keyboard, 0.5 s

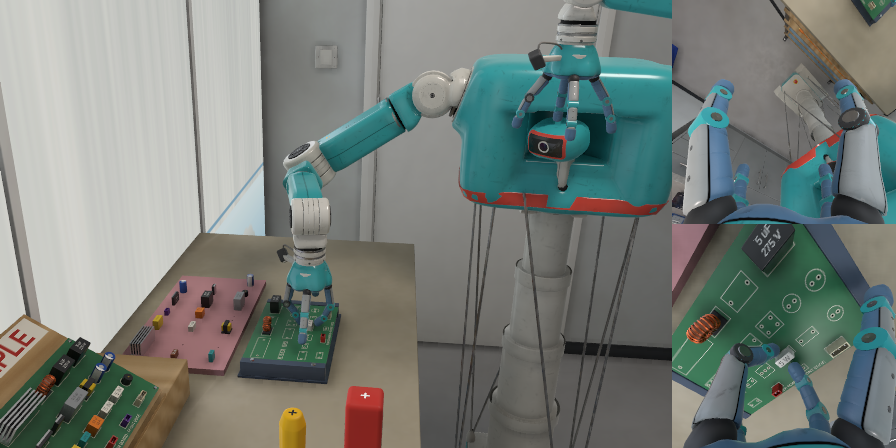R -43 614 1094, -1 100 0, 100 1 -10, 18, tips 0 -16 123, 94 0 110, 0 16 123, -92 0 112. L 372 209 1022, 0 100 0, -98 0 19, 126, tips 0 73 123, 73 0 123, 0 -73 123, -73 0 123. Base. Camera 1512, 1 35 94, 100 -2 0

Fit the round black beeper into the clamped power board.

R> a56 r24 w63 q8 z2 index 1 0 0 ring 3 0 2
